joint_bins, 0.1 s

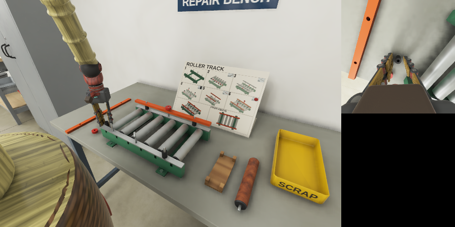R joints -53 41 39 74 0 26 10, 394 480 28, 0 0 -100, 69 -72 0, 34. Torso joints 380. Camera 174 -271 498, 56 64 -52, 74 -67 -3

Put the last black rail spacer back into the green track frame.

128 129 128 128 128 129 128 27 128
